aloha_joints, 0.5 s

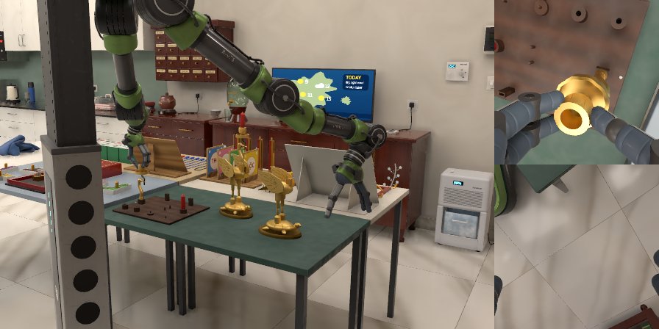R joints 4 46 29 -3 -115 -4, 630 -258 932, 0 0 -100, 100 0 0, 126, tips 0 -75 146, 12 74 147, -12 74 147. L joints 68 30 57 -22 -74 -119, 286 748 912, 15 -22 -96, -56 79 -26, 20, tips 0 18 143, 12 -19 146, -12 -19 146. Torso joints 768. Base. Camera -312 -1371 1377, 46 86 -21, 88 -47 1
[1.186, 0.523, 0.993, -0.377, -1.295, -2.077, 0.16, 0.000, 0.018, 0.143, 0.012, -0.019, 0.146, -0.012, -0.019, 0.146, 0.063, 0.808, 0.509, -0.044, -2.014, -0.068, 1.00, 0.000, -0.075, 0.146, 0.012, 0.074, 0.147, -0.012, 0.074, 0.147, 0.768, 0.000, 0.000, 0.000]

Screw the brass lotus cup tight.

[1.197, 0.504, 1.024, -0.100, -1.099, -2.904, 0.04, 0.000, -0.003, 0.134, 0.012, -0.001, 0.139, -0.012, 0.001, 0.138, 0.064, 0.808, 0.508, -0.045, -2.013, -0.068, 1.00, 0.000, -0.075, 0.146, 0.012, 0.074, 0.147, -0.012, 0.074, 0.147, 0.768, 0.000, 0.000, 0.000]
